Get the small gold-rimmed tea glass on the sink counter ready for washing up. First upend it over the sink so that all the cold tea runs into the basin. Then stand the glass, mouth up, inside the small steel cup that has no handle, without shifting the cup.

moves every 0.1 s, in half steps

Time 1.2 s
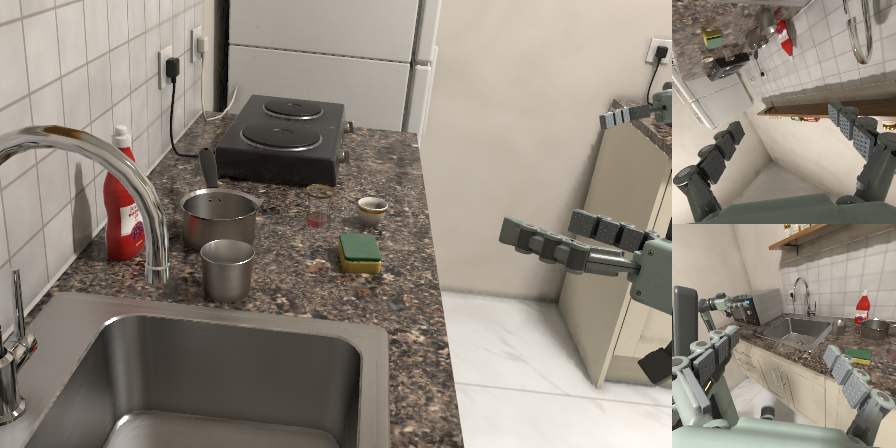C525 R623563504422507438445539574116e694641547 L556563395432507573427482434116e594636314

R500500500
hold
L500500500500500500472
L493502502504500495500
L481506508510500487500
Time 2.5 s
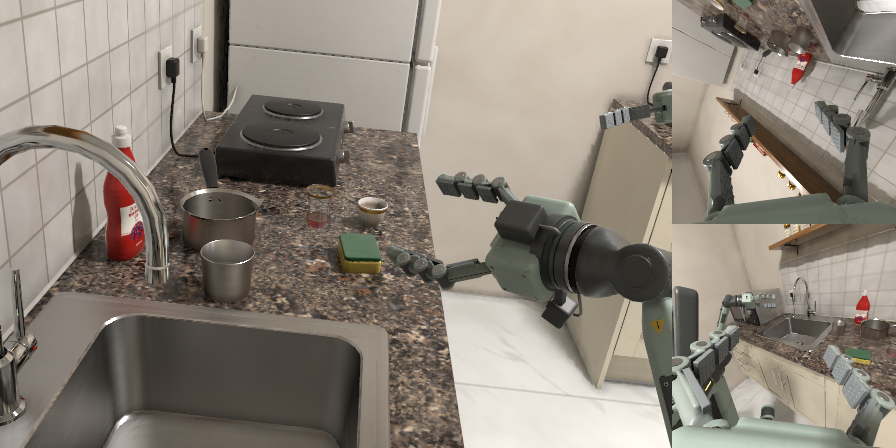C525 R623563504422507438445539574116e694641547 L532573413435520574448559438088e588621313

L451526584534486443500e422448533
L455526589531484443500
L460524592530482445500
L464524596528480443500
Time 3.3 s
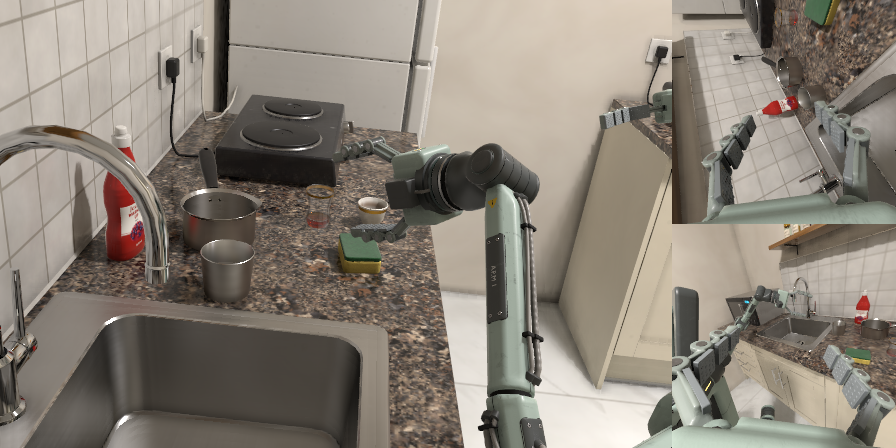C525 R623563504422507438445539574116e694641547 L514585457443544570537589475088e548606344

L481522611520474450500e437482613
L485520612519474452500
L488522614518472453500
L491522614517472455500
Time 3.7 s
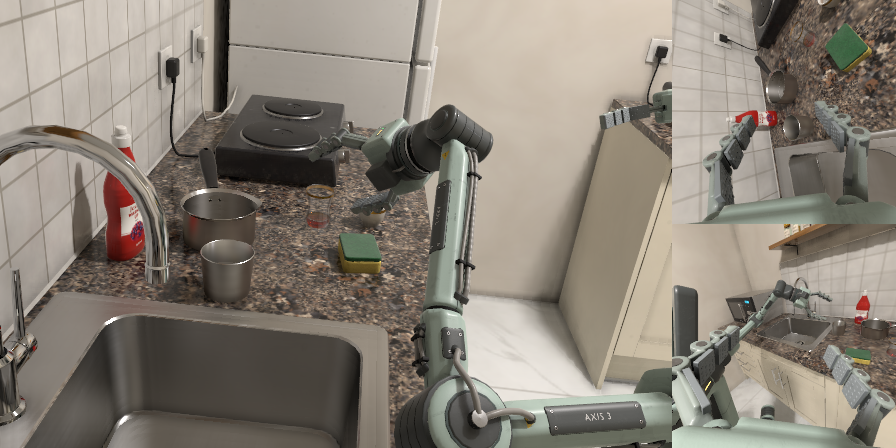C525 R623563504422507438445538574116e694641547 L510590481448555566571570497088e536603370

L493522615514470455500
L494524616513470457500e488484624
L497524616512470459500
L498524614510468460500
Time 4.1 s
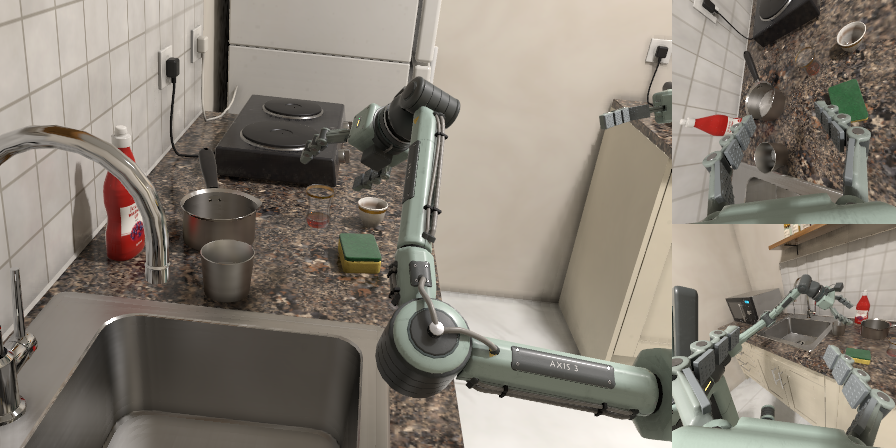C525 R623563504422507438445539574116e694641547 L508595506455566560588542520088e533600397

L500526616510466460500
L500528616509466462500
L501534611510466464500
L500538606507466468500
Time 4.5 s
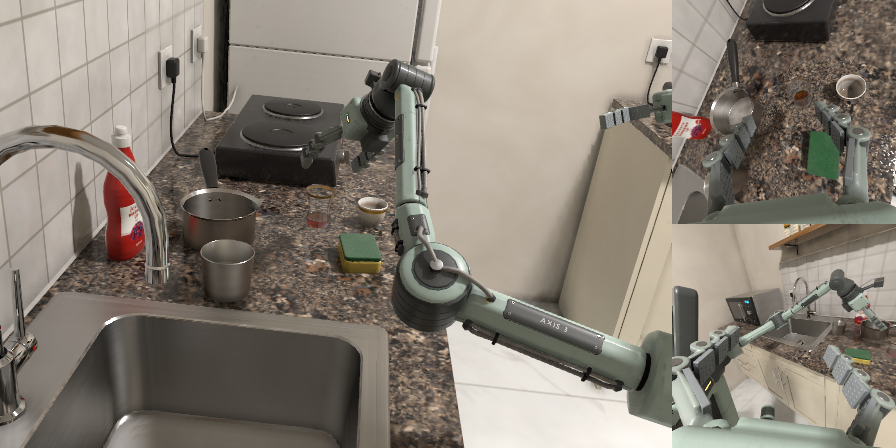C525 R623563504422507438445539574116e694641547 L508601528461574554589516542088e539598424

L498538582507474475500
L497532550505484486500
L495520524504492495500
L498506509
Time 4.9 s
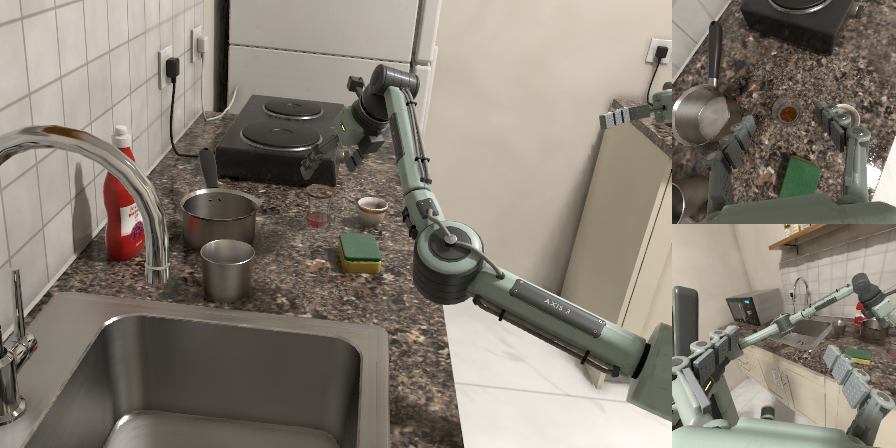C525 R623563504422507438445538574116e694641547 L507609543465579550582500557088e545598438

hold
L500498500500500500500
L500500500
L502500501500500500495
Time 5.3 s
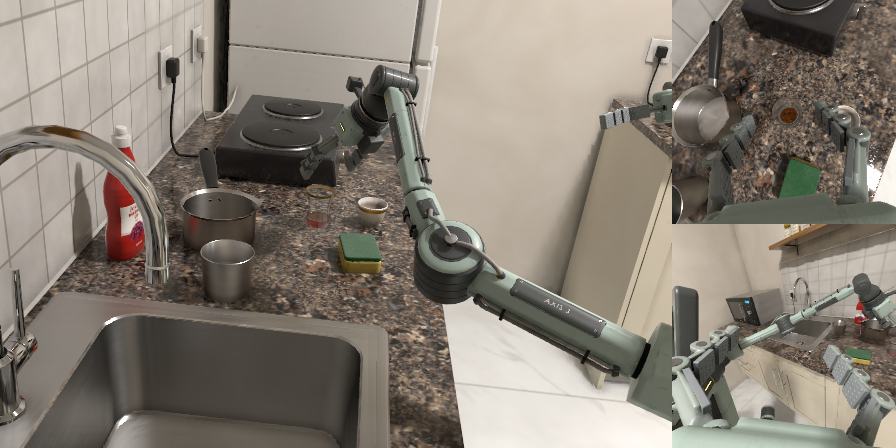C525 R623563504422507438445539574116e694641547 L507609544464579550582500558088e545598438

L499508502
L495520506500500500491
L492534514
L490544520500500500490e504514505
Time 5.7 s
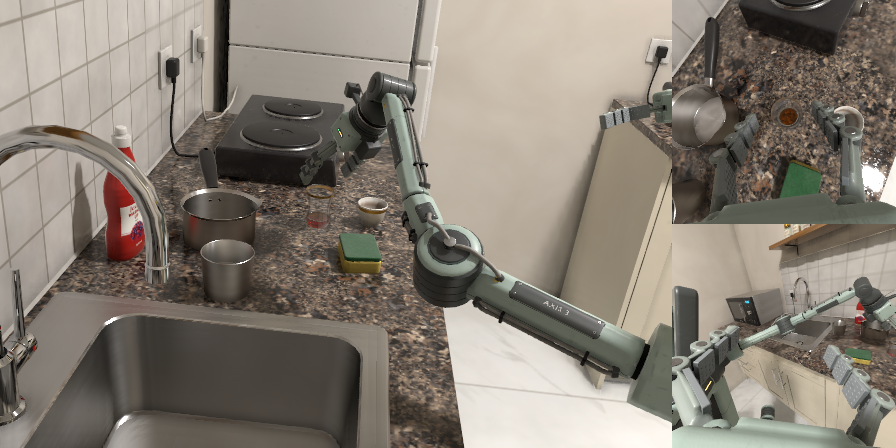C525 R623563504422507438445539574116e694641547 L506613545464579550582500557079e546600439

L489542517
L490528510
L495514506
hold
